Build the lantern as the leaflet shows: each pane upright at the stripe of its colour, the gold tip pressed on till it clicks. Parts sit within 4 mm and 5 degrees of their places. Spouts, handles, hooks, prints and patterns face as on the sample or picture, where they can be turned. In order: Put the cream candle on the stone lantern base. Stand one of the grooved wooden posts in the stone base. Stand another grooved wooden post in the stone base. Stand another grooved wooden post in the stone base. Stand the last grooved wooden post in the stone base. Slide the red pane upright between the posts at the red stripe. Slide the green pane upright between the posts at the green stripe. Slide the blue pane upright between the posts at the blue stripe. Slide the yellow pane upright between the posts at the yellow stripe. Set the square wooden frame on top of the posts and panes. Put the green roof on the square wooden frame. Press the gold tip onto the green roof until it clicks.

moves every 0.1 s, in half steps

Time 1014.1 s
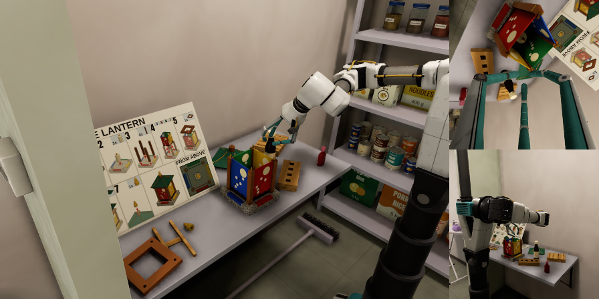C531 R547636509466583545431446548028t500480700i517510700m483510700e628588547

R505492493508462473500e496390520
R505492493508462475500t500498500i501501500m499500500e501416516
R503494494508462475500t500493500i506503500m494503500
R503492494506462475500t500488500i511506500m489506500
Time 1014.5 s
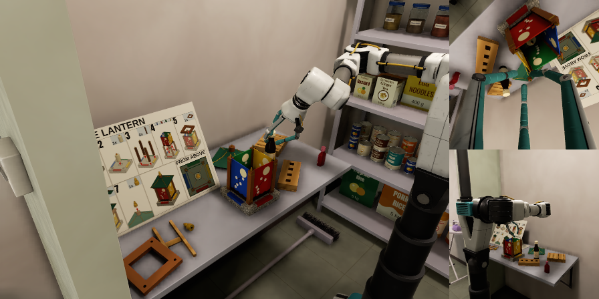C531 R548635508469585542416455530033t500477700i519511700m481511700e628573549

R503492494506462475500t500485500i514508500m486508500
R505492493506460475500t500484500i515508500m485508500
R505494491506460477500t500484500i515508500m485508500
R503494492506460477500t500483500i515509500m485509500
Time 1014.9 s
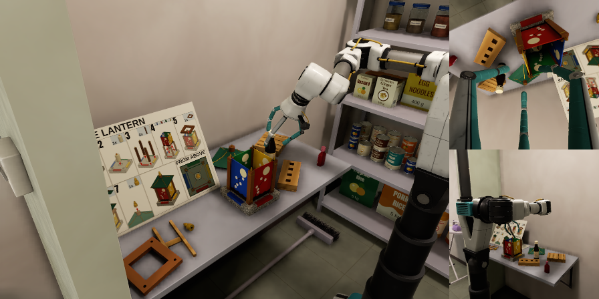C531 R549634507472589537405469504081t500453700i541523700m460523700e628568550

R503494494506460477500t500483500i515509500m485509500
R503492494506460477500t500484500i514509500m485509500
R505494493504460478500t500484500i514508500m486508500
R505494493504460478500t500484500i514508500m486508500
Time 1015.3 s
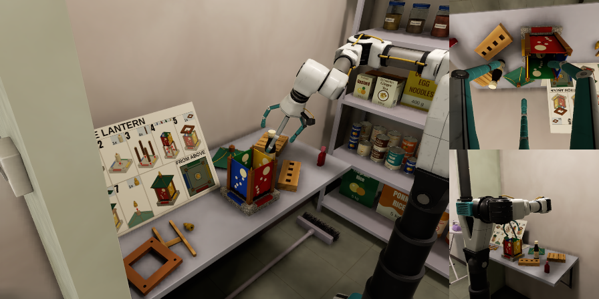C531 R550634506476591534404482480126t500430700i560535700m440534700e628565550

R503494494504460480500t500484500i515508500m486508500e504476504
R503494492504458480500t500484499i515508499m485509499
R505494491504458480500t500484499i515508499m485509499
R505494491504458480500t500487500i511507500m489507500
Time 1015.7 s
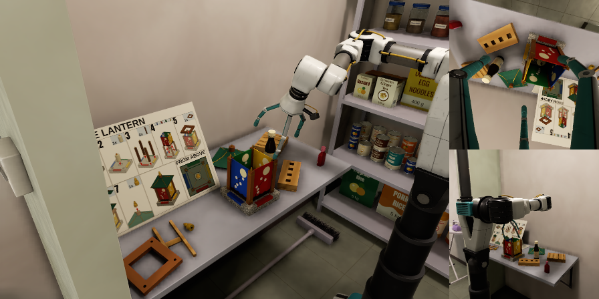C531 R551633506479593530410494456173t500408699i580546699m420547699e629561550

R503494494502458482500i506504500m494503500
R503494494502458482500
R503494494502458482500
R505494491502458482500
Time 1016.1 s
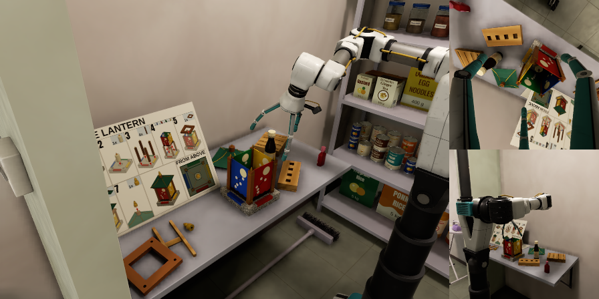C531 R552633505483595527424504435175t500403700i584548699m416548700e629559550

R505494491500458482500
R505494491501456484500
R505494493501456484500
R503494494501456484500
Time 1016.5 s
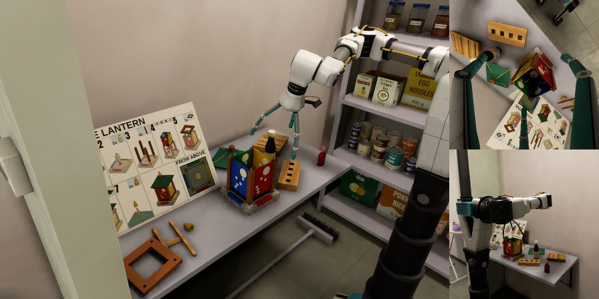C531 R553632504486596523445511418175t500403700i584548699m416548700e629558550

R503494494501458484500
R503494492499458484500
R505496491499456484500
R505494493499456486500
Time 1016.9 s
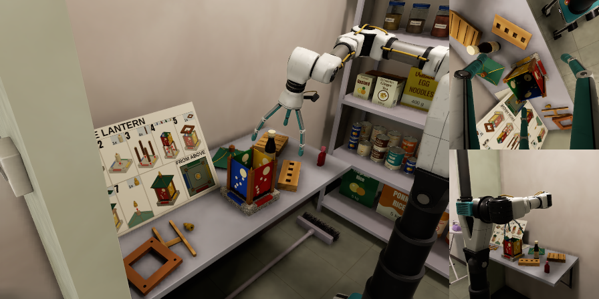C531 R554631503490598519469515406175t500403700i584548699m416548700e629557550

R505494493499456486500
R503494494499456486500e502494502
R503494492497456486500
R503494492497456488500
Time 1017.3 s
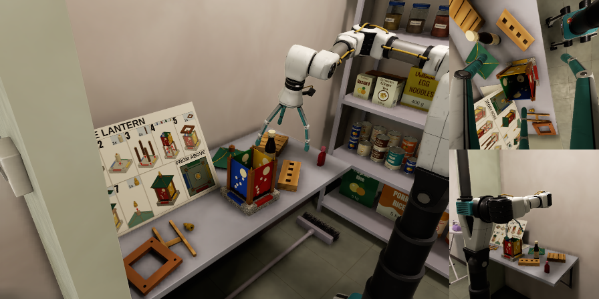C531 R555631502493599515496515401175t500403700i584548699m416548700e629556550

R505496491497456488500
R505496493497456488500
R505496493497456488500
R505494493495456488500
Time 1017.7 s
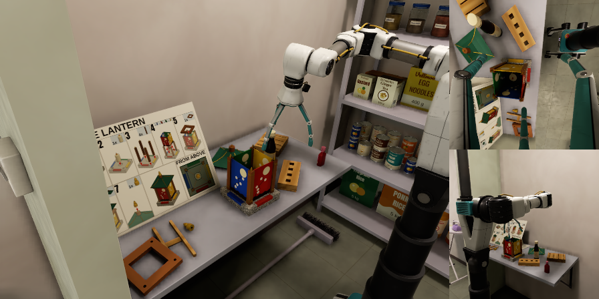C531 R556630501496599512520512403175t500403700i584548699m416548700e630556550

R503494494495454490500
R503494494495454490500
R505496491495454490500
R505494491493456491500
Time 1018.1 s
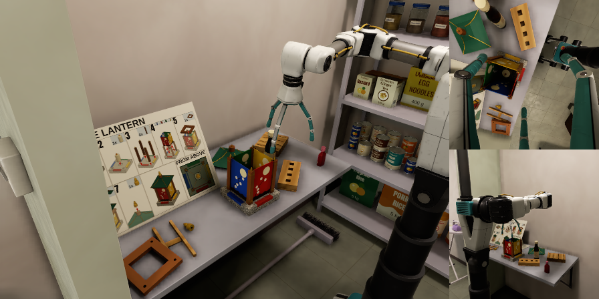C531 R557630500500600508550507414175t500403700i584548699m416548700e630557551

R505494491493456491500
R505492491493456493500e500500500
R509492489493460493500e500498500
R513490485495466494500
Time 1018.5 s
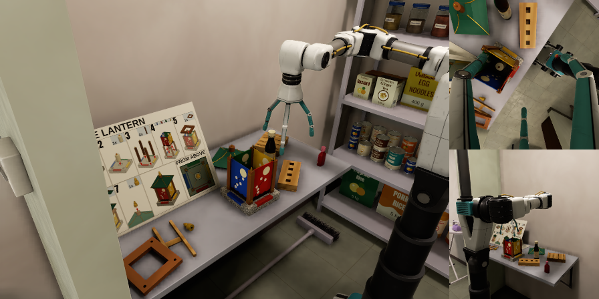C531 R558629499503600504570500429175t500403700i584548699m416548700e630557551

R511492487496478496500
R507496491498488498500
hold
hold
hold
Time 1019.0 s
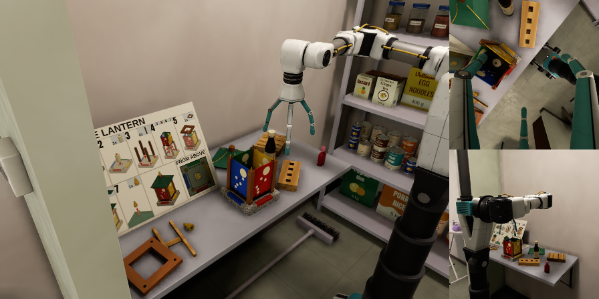C531 R560628498504600502575498434175t500403700i584548699m416548700e630557551

B500502500
B501507500
B502516500
B503526500
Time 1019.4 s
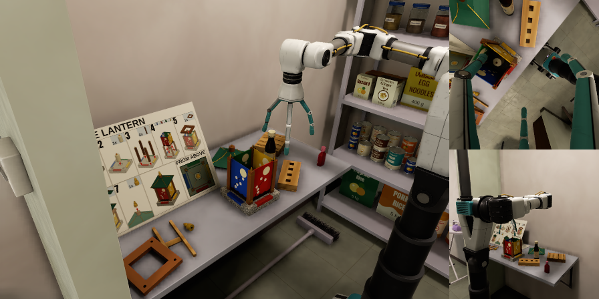C531 R559628497504600502575499434175t500403700i584548699m416548700e627557549

B504536501
B505544501
B506551501
B507557500
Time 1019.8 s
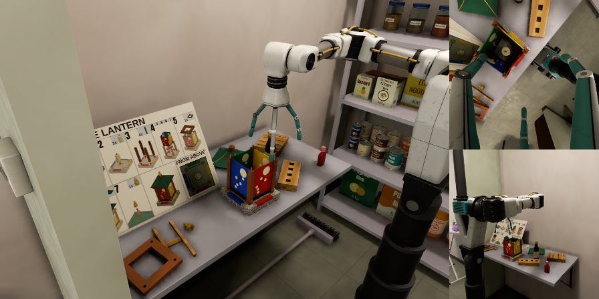C531 R543628486504600502576498435175t500403700i584548699m416548700e611557538

B508563500
B508567501
B508570501
B508572501
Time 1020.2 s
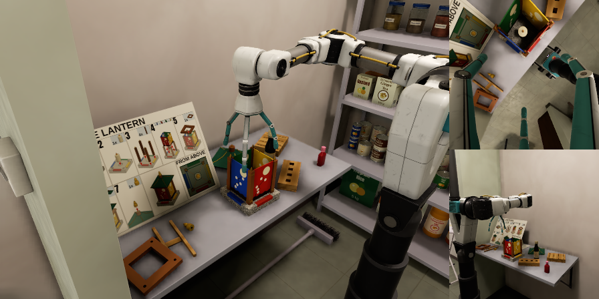C531 R520628470504600502576498435175t500403700i584548699m416548700e590557522

B509573501
B509572501
R502498498 B508570501
B508566501
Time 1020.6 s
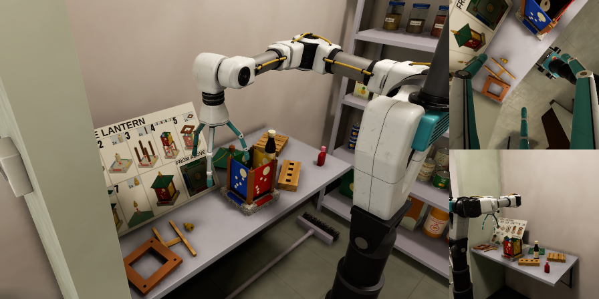C531 R495628452504600503576498435175t500403700i584548699m416548700e566557506

B507561501
B507555501
B506549501
B505541501
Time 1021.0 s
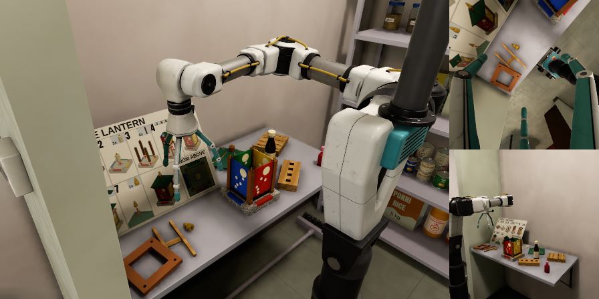C531 R476628438504600503576498435175t500403700i584548699m416548700e547557492

B503532500
B502523500
B502513500
hold
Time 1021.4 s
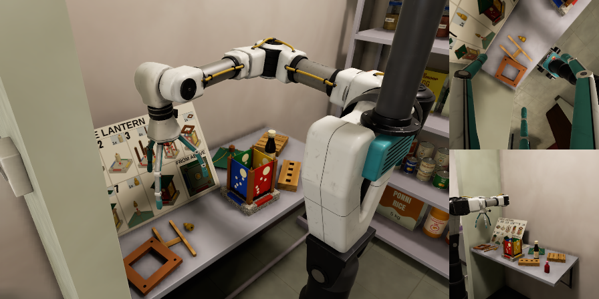C531 R467628431504600503576498435175t500403700i584548699m416548700e539557487

hold
hold
hold
hold
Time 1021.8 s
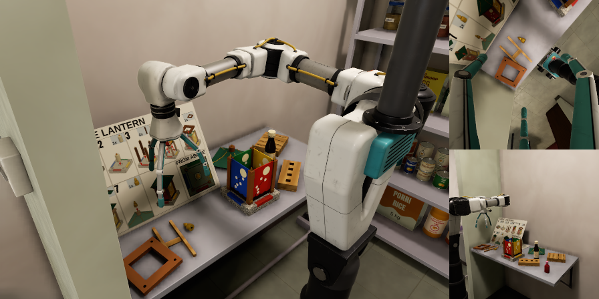C531 R469628433504600502576498435175t500403700i584548699m416548700e538557487

hold
hold
hold
hold
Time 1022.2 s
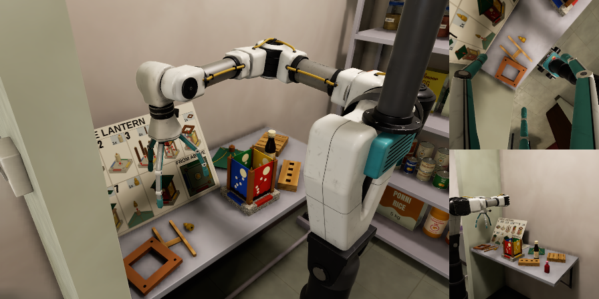C531 R468628432504600502576498435175t500403700i584548699m416548700e538557486

hold
R493516491
R484536483
R473566472
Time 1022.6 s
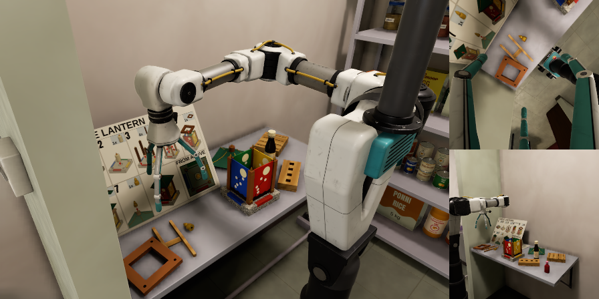C531 R467632431504600502576498435175t500403700i584548699m416548700e537559485

R465588465
R458602462
R456610458
R454610458e462558453
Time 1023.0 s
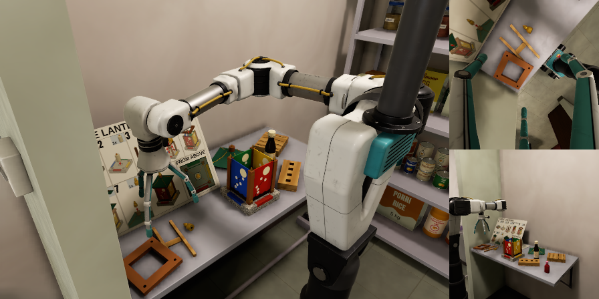C531 R460647426505600502576498435175t500403700i584548699m416548700e530568479

R454612458
R454612460500502502500
R458612460
R465608465
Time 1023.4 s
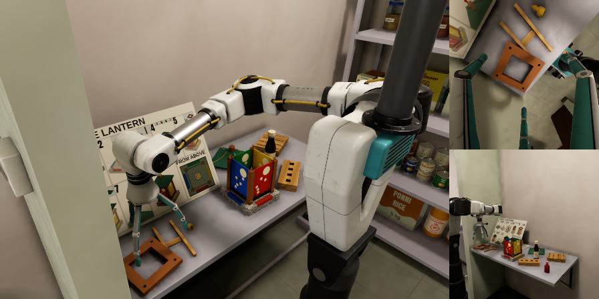C531 R452669418505600502575498434175t500403700i584548699m416548700e523579469

R473600472
R484580481
R493558491
R498532496
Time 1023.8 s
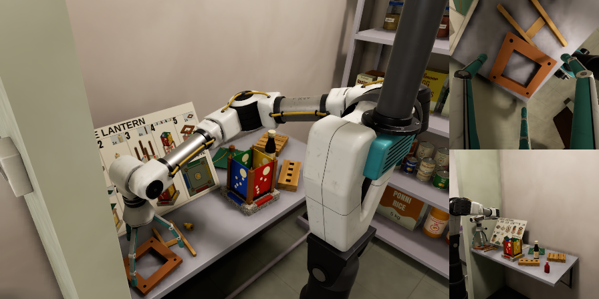C531 R449683415505600502575498434175t500403700i584548699m416548700e521588462

hold
hold
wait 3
R502498500
hold
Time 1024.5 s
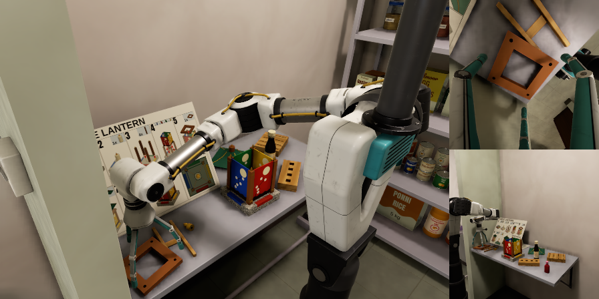C531 R449684416504600502575498434175t500403700i584548699m416548700e521589462

R502498500
hold
hold
R502514498500500502500
R502530498e497508492
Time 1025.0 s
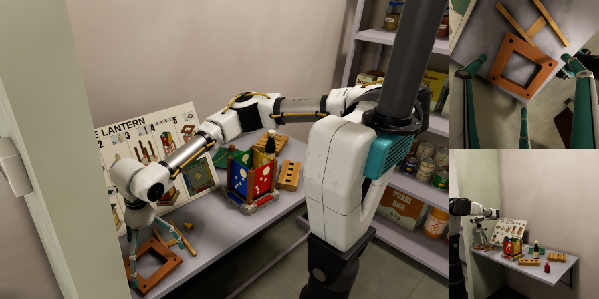C531 R449684416504600502575499434175t500403700i584548699m416548700e521589462

R502542498e501518490
R502540498
R502534496
R502526498
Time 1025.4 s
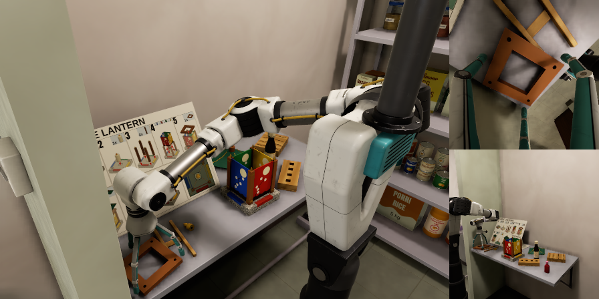C531 R449691416503600502575499434175t500403700i584548699m416548700e521593461

R502516500
hold
hold
hold
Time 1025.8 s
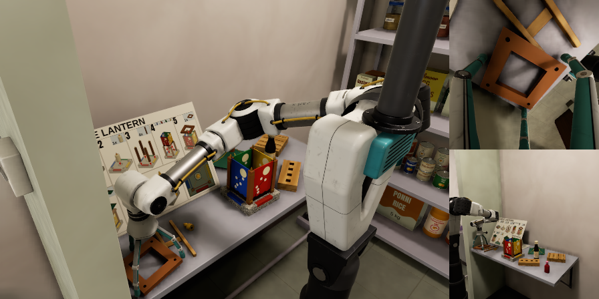C531 R449694416503600502575499434175t500403700i584548699m416548700e522594460

Rt500505500i495497500m505498500
hold
Rt500504500i496498500m504498500
Rt500504500i496498500m504498500
Rt500504500i496498500m504497500
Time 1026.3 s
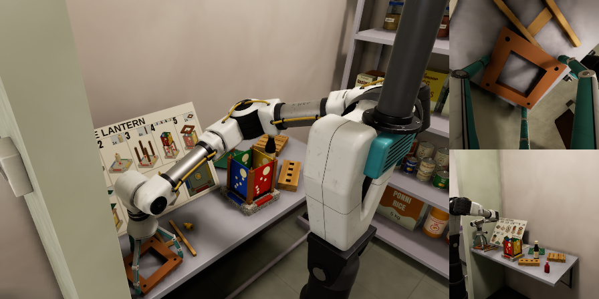C531 R449694416503600502575499434167t500410700i578545699m422545699e522594460

Rt500504500i500501500m499500500
Rt500503501i494497502m506497502
Rt500508502i486492504m515492504
Rt500513503i478487505m523488505
Rt500513503
Ri478489504m521490504
hold
Rm521491504
Ri478490504m522491504
hold
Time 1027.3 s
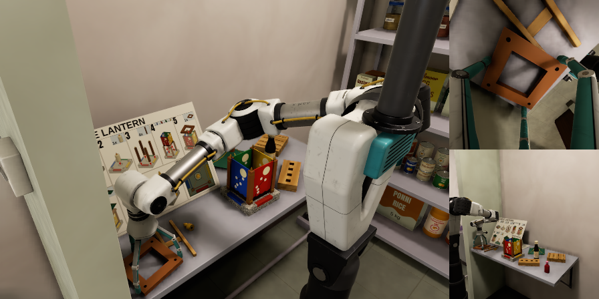C531 R449693416503600502575499434162t500414700i576543700m423544700e522594460

hold
R500482498
R502462500
R505442508500502500500
R512430521500506500500
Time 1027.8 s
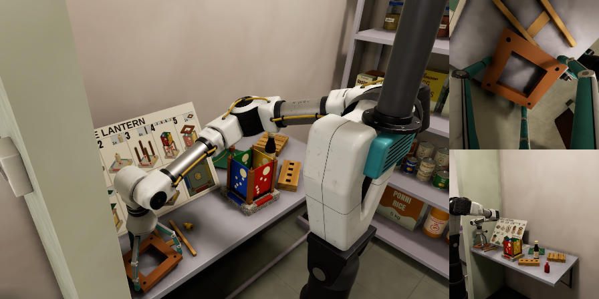C531 R449689416503600502575499434162t500414700i576544700m424544700e522591462

R520418542500516500500
R527412558500528502500e532448567
R530412568502538502500i477491504m523492504
R532416569502544502500
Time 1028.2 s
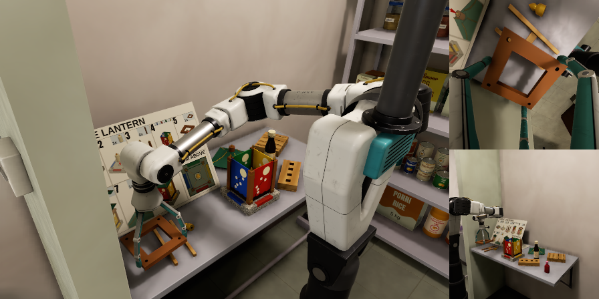C531 R453675425502600502565500424162t500414700i577544700m424544700e527583473

R532422569500544502500
R534426569500546502500
R539430571500544500500
R545432570500546500500
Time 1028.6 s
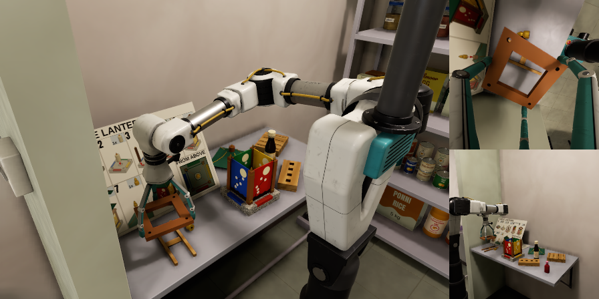C531 R459662438501600502542501409162t500415701i577544700m424545700e536577484

R549436570500544502500i477492504m522492504
R555442569500546502500
R559450571502544502500e569470552
R563454571502546500500e573470550
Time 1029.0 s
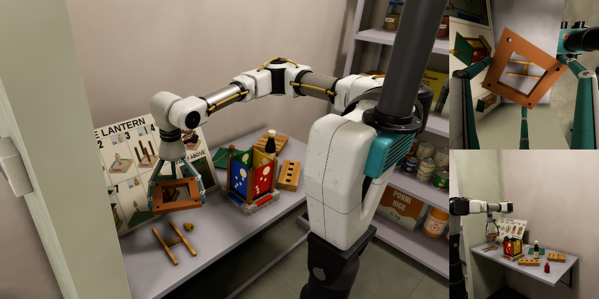C531 R468652451500600502516502401162t500415701i576545700m424545700e548572494

R566460568502544500500e581474549
R572466568500546500500e589482548
R576472567500544502500e592488544
R580480567500544502500e594490540
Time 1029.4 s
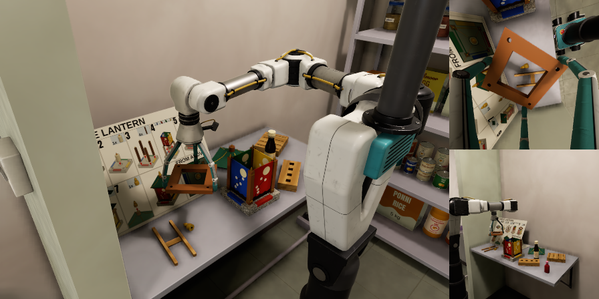C531 R480646463500600502489502401162t500415701i576545700m424545700e563568502

R580482565502544502500t500509502
R582488565502546502500
R582486563500546502500
R582486563500546500500
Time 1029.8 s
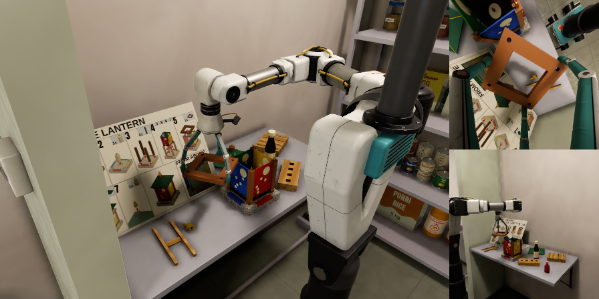C531 R493644474499600503466502406162t500415701i576545700m424545700e580567508

R582488563500544500500m523493505
R582488563502544500500
R582488563502544502500e603494507
R584488563502544502500t500508501i476492504m524492504e607492502
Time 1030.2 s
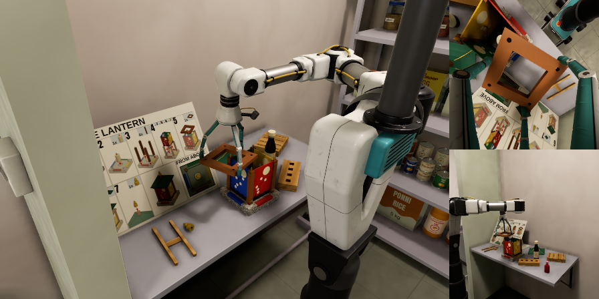C531 R509642486498600503439502421162t500415701i577545700m424546700e598567510

R587488568500542502500e610490498
R589492568500536500500
R580498561500524500500
R562506546
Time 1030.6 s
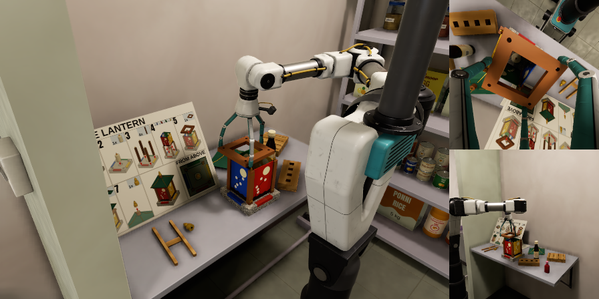C531 R524641499498600504423501436162t500416700i577545699m424546700e616566509

R539514527502504500500
R517520510
R504516500
hold
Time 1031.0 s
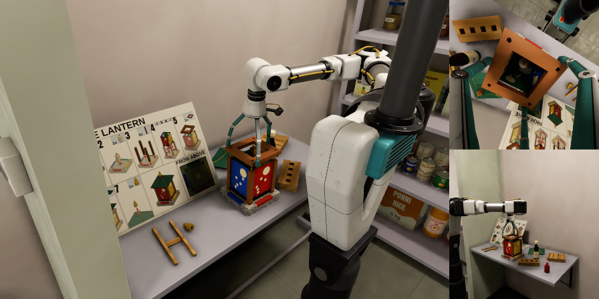C531 R529644503498600504422501437162t500416700i577545699m424546700e621567508

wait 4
Rt500507502i475492505m523493504
R498496496
hold
hold
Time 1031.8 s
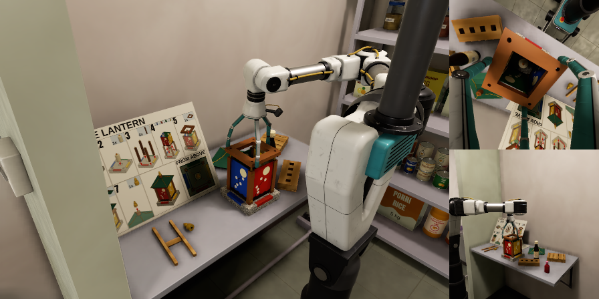C531 R529644502498600504422501437162t500415701i576545700m424546700e621567508

R500498496
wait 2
R502500496
R502504498t500506501m524494504
R502508498
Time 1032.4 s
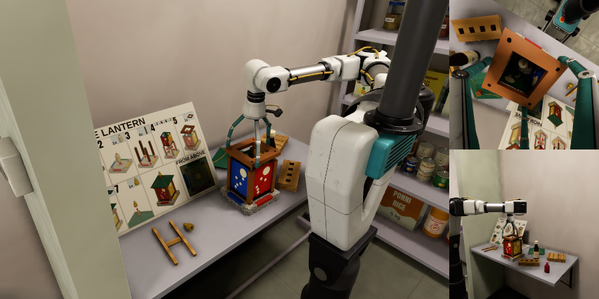C531 R529645502498600504422501437162t500415701i577545700m424546700e621568508

R500508498
R500506496i474493504
R500504496
R500504496
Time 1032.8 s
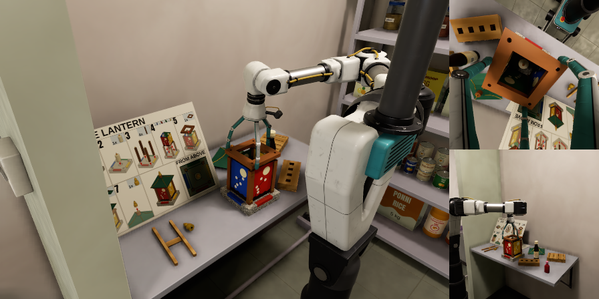C531 R529646502498600504422501437162t500416700i576546700m424546700e621568508

R500504496m524493504
R500504496
R500504496
R500504496
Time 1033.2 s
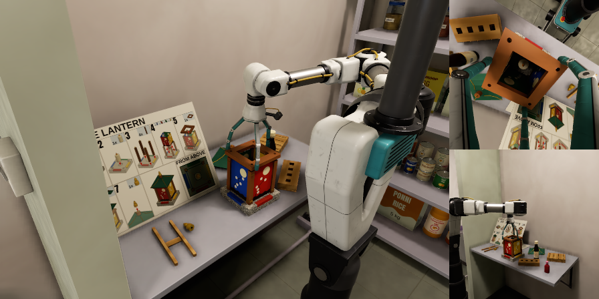C531 R529648502498600504422501437162t500416700i576546700m424546700e621569508

R500506496
R500506496
R500508496
R500508498
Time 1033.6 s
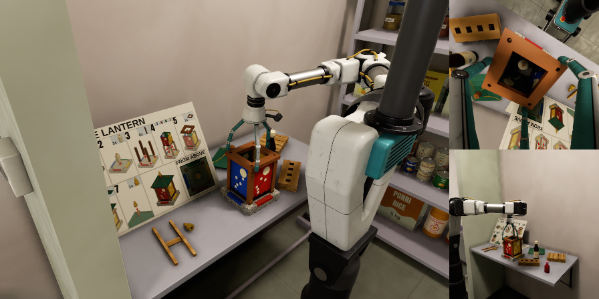C531 R529649502498600504422501437162t500416700i576546700m424546700e621569508

R500510498
hold
R500504496
hold
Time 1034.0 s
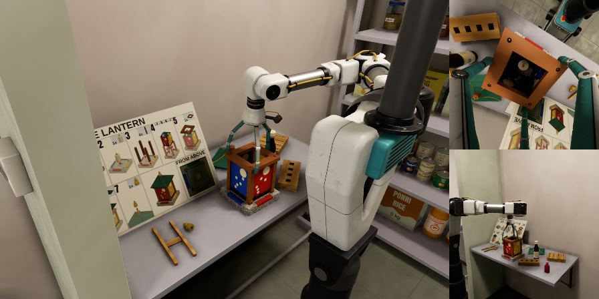C531 R529650502498600505422501437162t500416700i576546700m424546700e621570508

hold
R500498498i475492505
hold
hold
R500498496
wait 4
Rt500504501i482494503m517495503
Rt500501500i495498501m505499501
Rt500499500i501500500m499500500
Rt500499500i501501500m499501500
Rt500498500i501501500m499501500
Rt500498501i501501501m499501501
Rt500492500i504502500m497502500
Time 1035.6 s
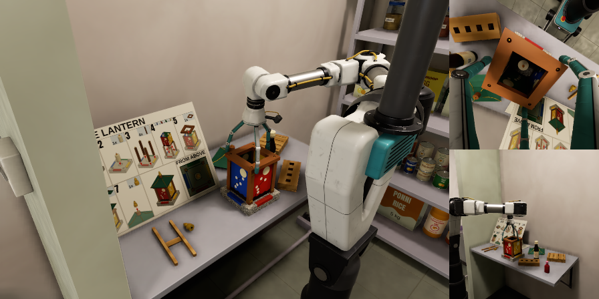C531 R529650502498600504422501437169t500412700i579547699m421548699e621570508

Rt500492499m497501500
Rm497500500
Ri501500500
Rt500499500
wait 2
R500494498
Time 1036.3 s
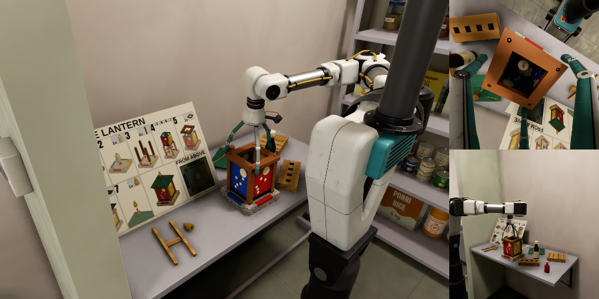C531 R529650502498600504422501437175t500404700i583549699m416548700e621570508

R500478496
R499460494t500503500i497498500m502498500
R499442494t500508500i492495500m507496500
R500436500t500512500i489493500m510494500
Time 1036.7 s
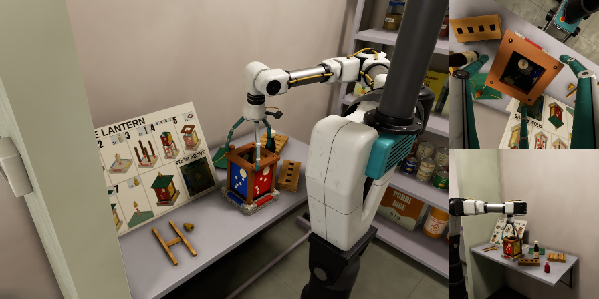C531 R529645502498600505422501437171t500408700i579546699m420546700e621568508

R498444518t500511500i490494500m510495500
R494460539t500511500i490494500m510495500
R484476572502498502500t500511500i490494500m509495500
R479486596504498504500t500511500i490494500m509494500
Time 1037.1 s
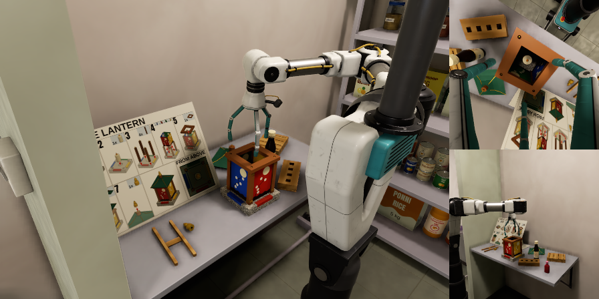C531 R528638508498600505422501437138t500425700i564537699m434538700e621566508

R477494617507496505500t500511500i489494500m509494500e496498502
R477498623507498507500t500511500i489494500m509494500e490498503
R477500621507498507500t500511500i489494500m510495500
R477502617509498507500t500511500i489494500m510495500
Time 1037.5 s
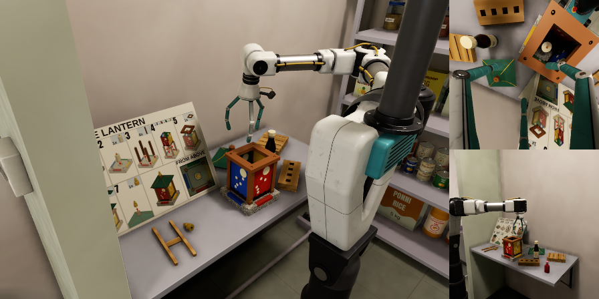C531 R523637530494600507423500436108t500440700i550529699m446531700e618565509

R478514606509496505500t500511500i490494500m510495500
R481528600509498505500t500512500i490494500m510494500
R482552592507498505500t500512500i490494500m510494500
R482570590509498507500t500512500i490494500m510494500
